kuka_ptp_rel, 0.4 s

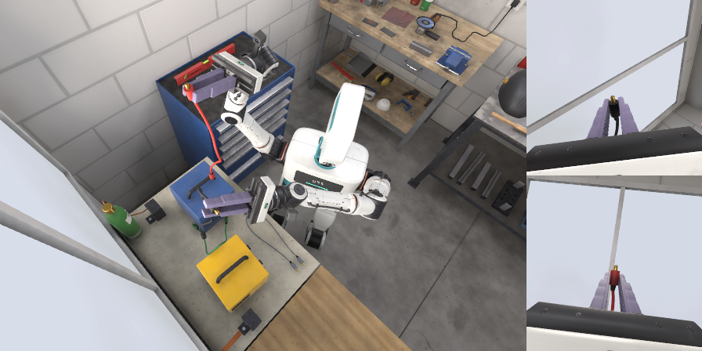R joints 164 31 -78 59 -128 81 -153, 384 -348 856, 91 -32 26, -33 -94 0, 19. L joints 132 -9 -89 51 -146 17 -22, 552 -256 664, 61 -71 36, -47 4 88, 19. Torso joints 244. Base. Camera 765 -64 1314, -47 -14 -87, -35 94 4

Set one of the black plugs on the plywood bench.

R: GRIP(0.0)
L: PTP_REL {A1 8.29, A2 -0.23, A3 -6.14, A4 -8.37, A5 10.48, A6 -8.45, A7 -6.03}
L: GRIP(0.0)
